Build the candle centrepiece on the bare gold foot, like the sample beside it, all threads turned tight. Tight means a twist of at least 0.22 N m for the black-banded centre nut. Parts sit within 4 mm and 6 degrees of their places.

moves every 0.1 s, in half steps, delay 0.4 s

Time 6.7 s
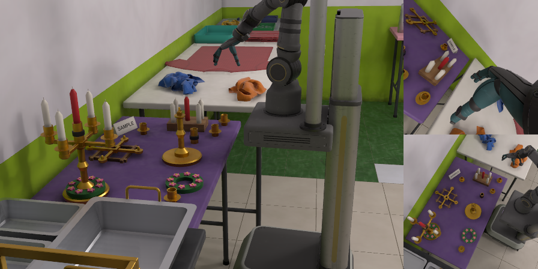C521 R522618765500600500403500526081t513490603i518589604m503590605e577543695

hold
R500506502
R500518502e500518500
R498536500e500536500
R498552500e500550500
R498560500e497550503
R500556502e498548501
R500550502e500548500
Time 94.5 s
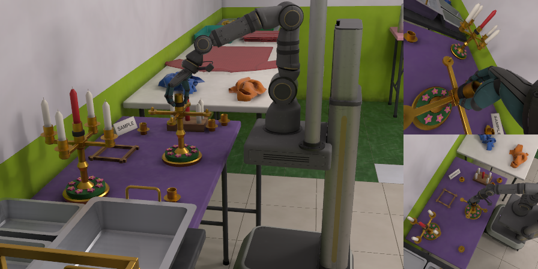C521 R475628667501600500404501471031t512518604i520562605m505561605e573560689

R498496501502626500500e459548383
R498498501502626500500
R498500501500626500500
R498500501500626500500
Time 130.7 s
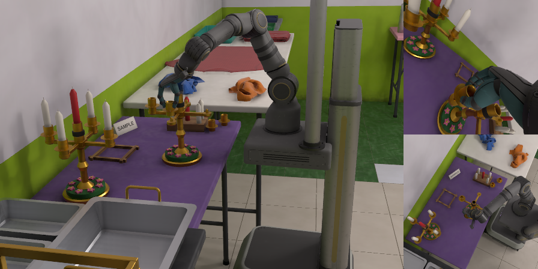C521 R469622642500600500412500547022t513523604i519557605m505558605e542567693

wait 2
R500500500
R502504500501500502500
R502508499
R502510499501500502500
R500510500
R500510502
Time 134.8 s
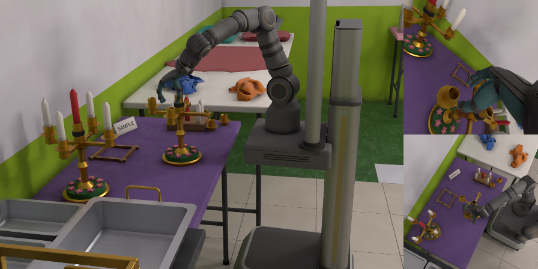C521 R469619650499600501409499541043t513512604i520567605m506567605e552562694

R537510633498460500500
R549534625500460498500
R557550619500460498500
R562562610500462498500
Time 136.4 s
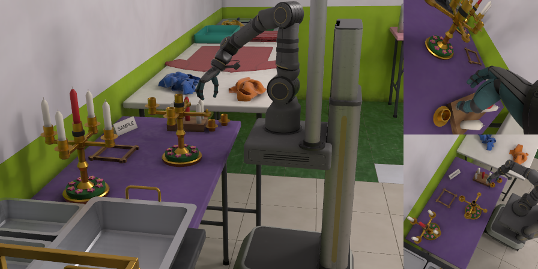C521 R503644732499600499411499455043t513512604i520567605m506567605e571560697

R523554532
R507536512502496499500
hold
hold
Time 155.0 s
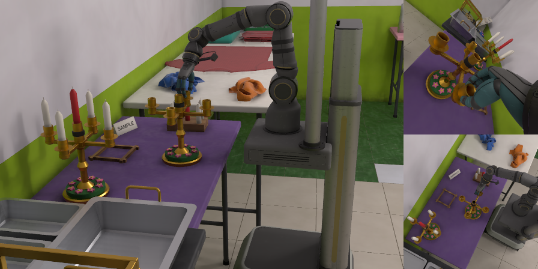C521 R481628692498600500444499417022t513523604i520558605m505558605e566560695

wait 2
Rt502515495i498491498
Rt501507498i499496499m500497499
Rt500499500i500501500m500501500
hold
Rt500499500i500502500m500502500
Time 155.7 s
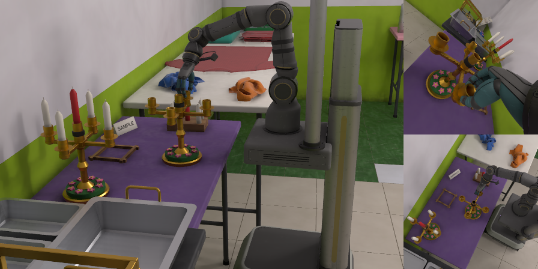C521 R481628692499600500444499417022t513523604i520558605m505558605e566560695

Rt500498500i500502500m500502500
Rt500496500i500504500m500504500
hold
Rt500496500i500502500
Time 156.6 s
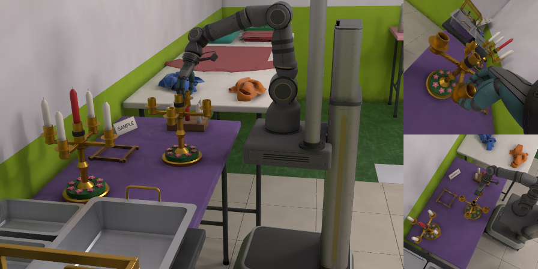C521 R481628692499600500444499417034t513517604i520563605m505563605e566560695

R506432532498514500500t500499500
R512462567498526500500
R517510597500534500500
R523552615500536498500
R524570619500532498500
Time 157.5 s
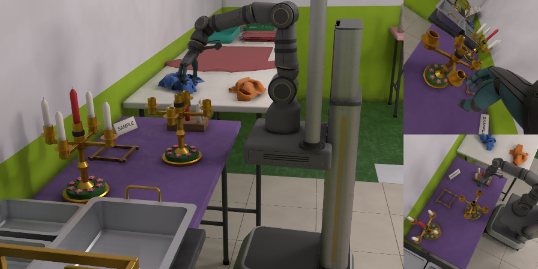C521 R484621708499600500429499430034t513516604i520563605m505562605e570560695

R514564569502516500500
R508556541
R502536517500504500500
R501518504
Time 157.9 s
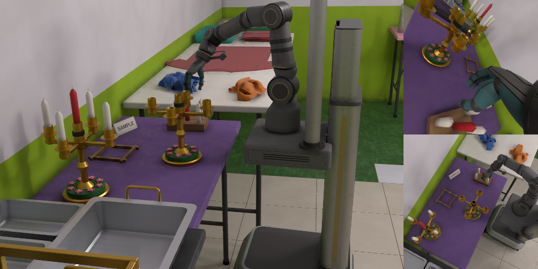C521 R488635729500600499417499444034t513516604i520563605m505562605e563561699

R500504500
hold
hold
hold
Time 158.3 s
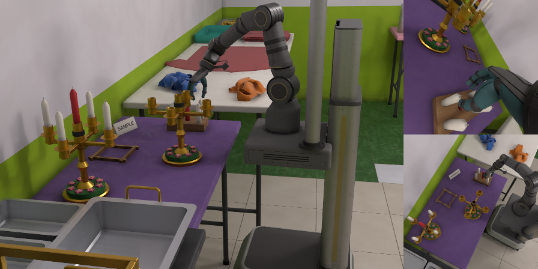C521 R490646739500600500413500450034t513516604i520563605m505562605e557562703

hold
R498518501t500503500i500498500m500498500
R498536501t500505500i499498500
R500552502t500501500i500499500
R500554502t500504500i499498500m500497500
R500550502t501511498i499494499m500494498
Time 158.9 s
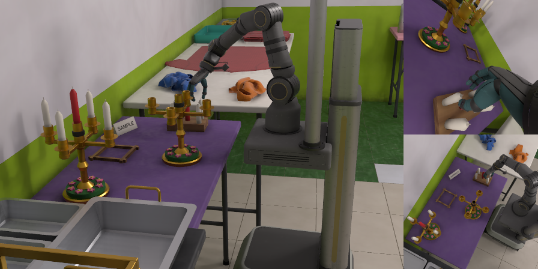C521 R490646739500600500413500451034t513516604i520563605m505562605e557562703

R500542500t500501500i500499500m500499500
R500526500t500497501m500502501
hold
hold
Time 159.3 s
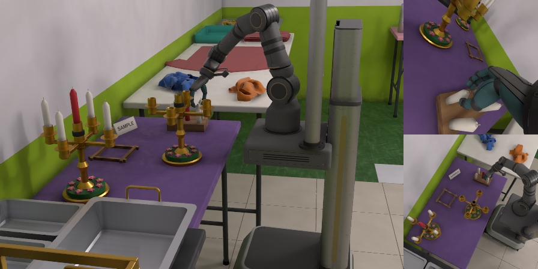C521 R490654739500600499413500451029t513519604i520561605m505560605e553564706

R500500500t500503500i500499501m500497500
Rt500506500i500493501m500494500
Ri500490500
Rt500505500i500493500m500494500
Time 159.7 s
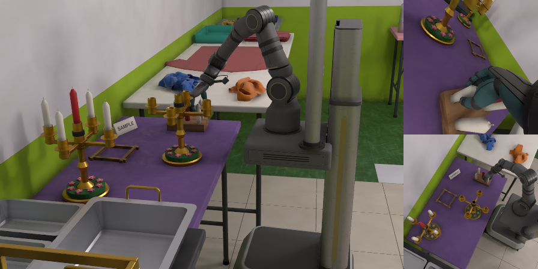C521 R490660739500600500413500451027t513520604i520559605m505560606e550565707

Rt500505500i500495500m500494500
Rt500505499i500498499m500498499
Rt501512496i499494498m500496497
Rt501516494i498493497m499494496
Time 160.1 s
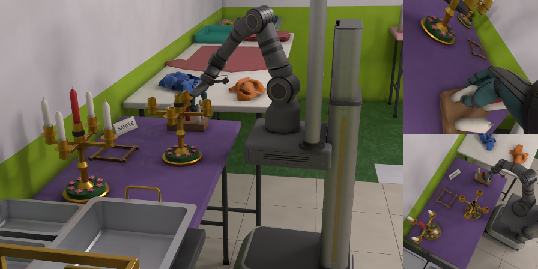C521 R490660739500600500413500451017t513524605i520553606m505555606e550565707

hold
Rt501515495i498491497m499491497
Rt502515495m500491497
Rt502516495i499490497
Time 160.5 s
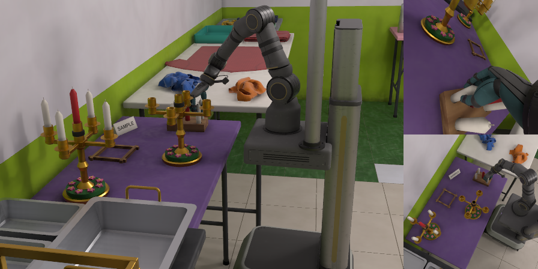C521 R490660739500600500413500451014t513526605i520552606m506553605e550565707

hold
hold
R500476502t501518494m500491496
R498450500
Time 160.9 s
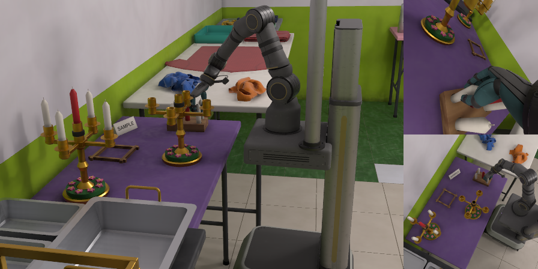C521 R490660739500600500413500451013t513526604i520551605m505553605e550565707

R491420487t502519493
R480404470
R468396447
R455394431
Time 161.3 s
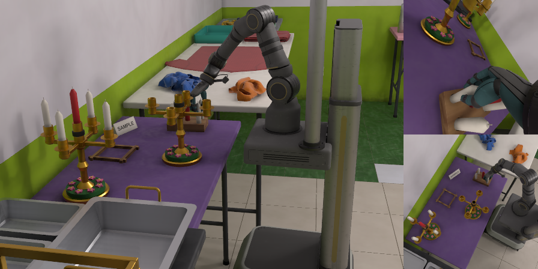C521 R490658739500600499413500451013t513526604i520551605m505552605e550565707

R450396420t502519493i498490496m499490496
R448396419t502521492i498489496m499489495
R450396420500500500500
R448396419
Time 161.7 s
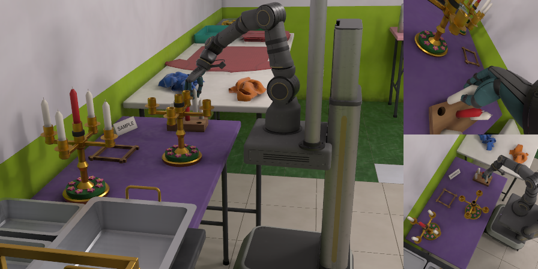C521 R486640733500600500413500451013t513526604i520551606m506553605e559561701

R449398415
R452404412
R458412403
R463422392
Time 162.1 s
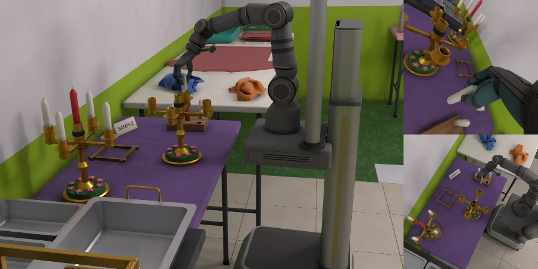C521 R477621717500600500413500451013t513526604i521550605m505552605e565560697

R472438380
R482456372
R494476367
R503492363
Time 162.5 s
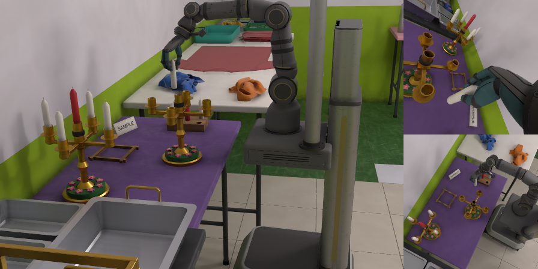C521 R468603700500600500413500451013t513526604i521550605m505552605e565560695

R511506363
R515514364
R515518374
R513522388
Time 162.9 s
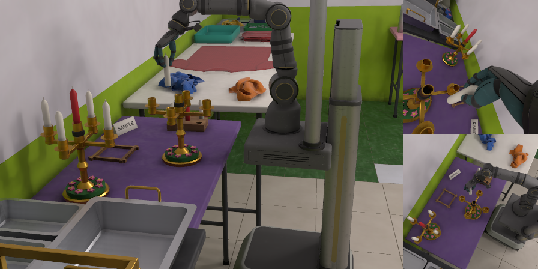C521 R465596676500600500413500451013t513526604i521550605m505552605e564560693

R509528422
R507530454
R502522482
hold
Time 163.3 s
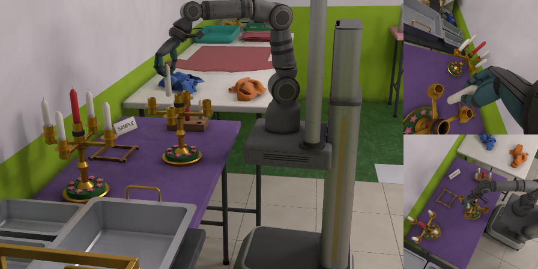C521 R468598651500600500413500451013t513526604i521550605m505552605e563560691

hold
hold
hold
hold
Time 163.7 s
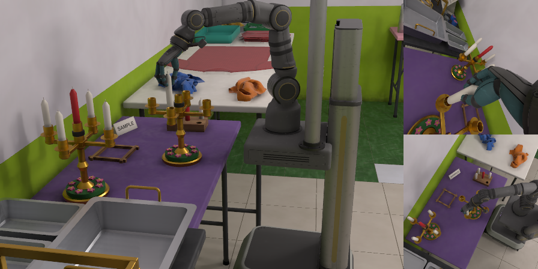C521 R469603642500600500413500451013t513526604i521550605m505552605e562561690

hold
Rt503521492i497488496
hold
R499500504
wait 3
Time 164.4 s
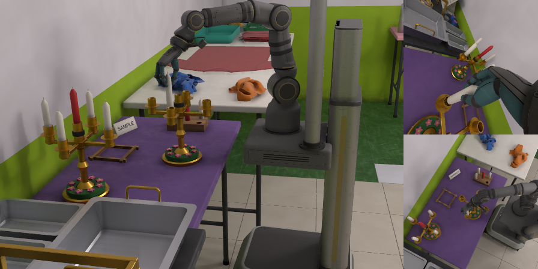C521 R469603642500600500413500451013t513526604i520550605m505552605e562561690

R501498502
R503502505498500501500
R505506505493502502500
R503510505
R501510504496500501500
R500512502
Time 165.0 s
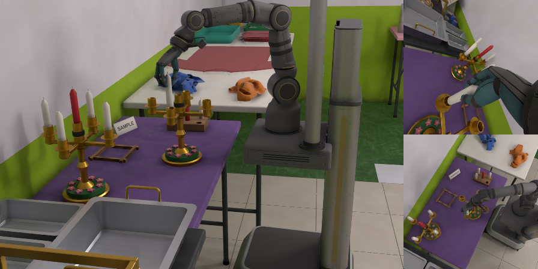C521 R469603642500600500413500451013t513526604i520550606m505552605e562561690

R500512502
R500512502
R500512502
R500512502
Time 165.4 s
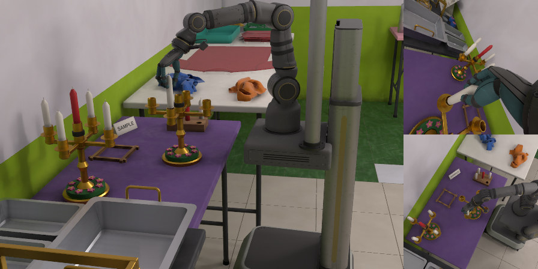C521 R470605643499600497413497451013t513526604i520550606m505552605e564560690

R500512502
R500512502
R500512502
R500512502
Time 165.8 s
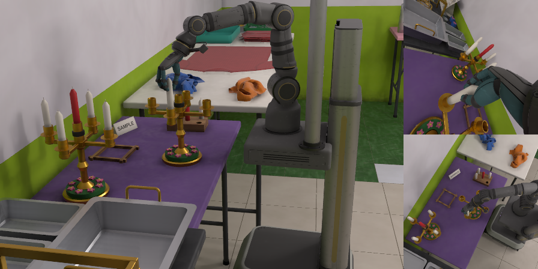C521 R469607643499600496413497451013t513526604i520550606m505552605e564560690

R500512502
R500512502
R500512502
R500512502
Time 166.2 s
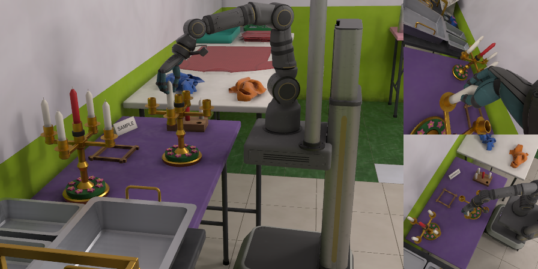C521 R469610643499600496413497451013t513526604i520550606m505552605e564560690

R500514502
R498500501500500500500
Ri498488495m500490496
R500500502
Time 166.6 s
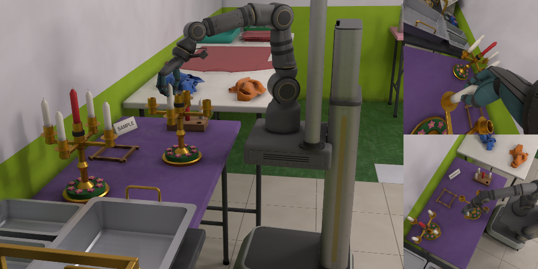C521 R469612643498600496413497451013t513526604i520550606m505552605e564560690

hold
hold
hold
Rt502520493
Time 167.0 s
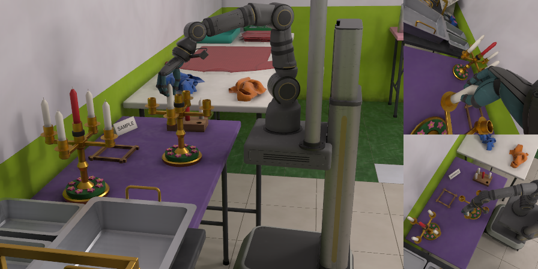C521 R469612643498600496413496451012t513526604i520550606m505552605e564560690

Rt501510497i498494498m500495498
Rt500499500i500501500m500500501
Rm500501500
Rt500499500i500502500m500502500
Rt500499500i500502500m500502500
Rt500497500i500503500m500503500
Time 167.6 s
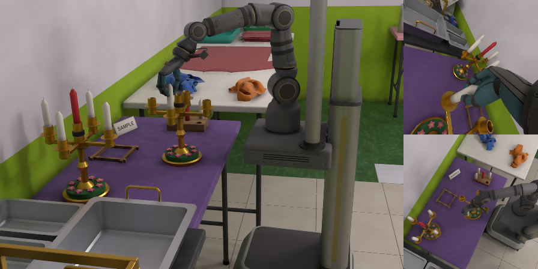C521 R470612643498600496413496451013t513525604i521550605m506552605e564560690

Rt500494500i500508500m500506500
Rt500496500i499506500m500505500
Rm500502500
hold
R500484502
R500460502
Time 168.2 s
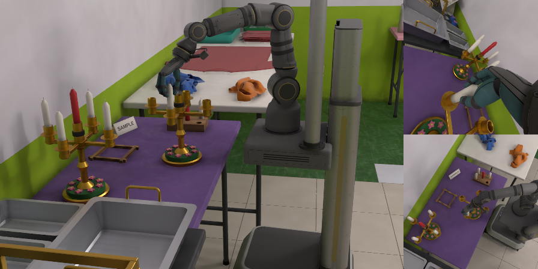C521 R470612643498600496413497451022t513521604i521555606m506557606e564560690

R500426508500502500500t500497500i500503500m500504500
R499400514
R499418547500506500500t500497500
R496470592500508498500
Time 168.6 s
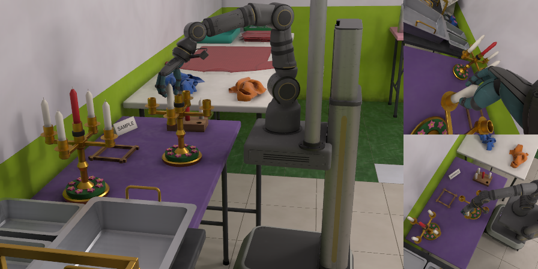C521 R470612643498600496413497451027t513519604i520559606m506559606e564560690

R496520627500510498500
R494546641502510499500
R497554639502510499500
R495558639502510499500
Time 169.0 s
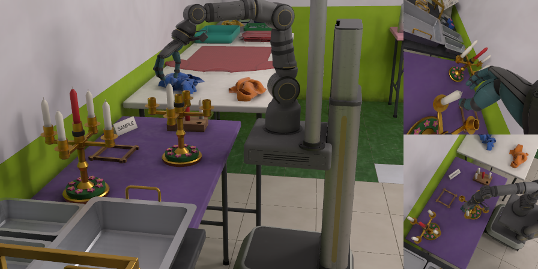C521 R469597646498600496412497452033t513517604i520562606m506563606e565560690

R495560639500510498500
R495560637500510500500
R495558637502510500500
R495558637502510499500
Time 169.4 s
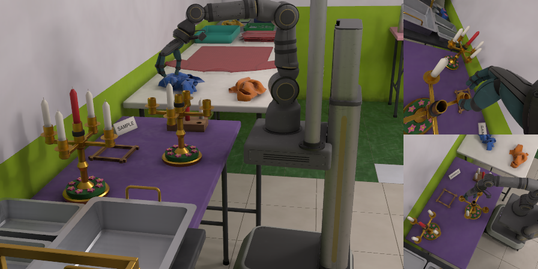C521 R469602670499600497409498458034t513516604i520562606m506563606e570560692

R495560637502510499500
R495560637502508499500
R495560637502508500500
R495560637502510500500
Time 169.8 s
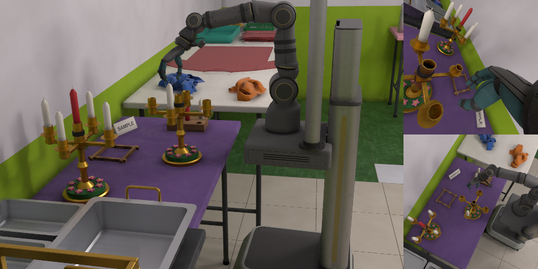C521 R468614695499600497407498464034t513516604i520562606m506563606e568560694

R495560637502510500500
R496560635502510499500
R495558629502508499500
R496558618502508500500
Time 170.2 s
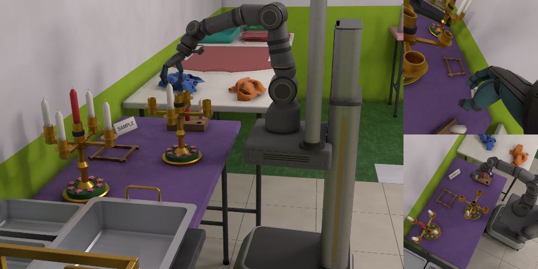C521 R467625720500600498405499469034t513516604i520562606m506563606e559561698

R496556590502506500500
R499554555
R500538525
R501520506
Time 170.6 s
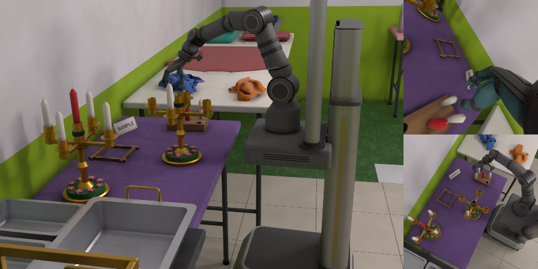C521 R466636746500600499403500475034t513516604i520562606m506563606e547566706

R500504500500502500500
hold
hold
R500500500
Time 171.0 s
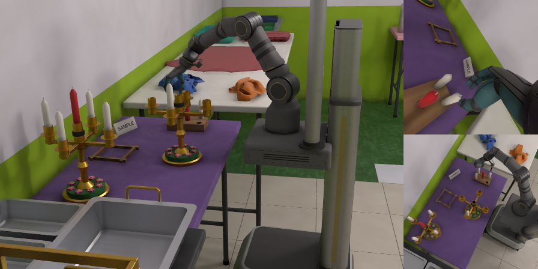C521 R466646758500600500403500477034t513516604i520562606m506563606e540571713

hold
hold
hold
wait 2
R500500498
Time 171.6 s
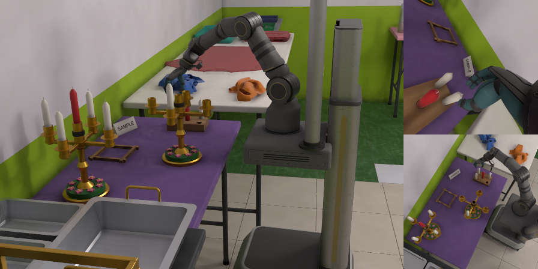C521 R466646758500600500402500478034t513516604i520562606m506563606e540571713

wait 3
R500502502t500501500i500499500m500499500
R498516501t500503500i500498500m500498500
R498534501t501509499i500495499m499495499
R498550500t500504499i500498499m500498499
R500554500t500499500i500499500m500499500
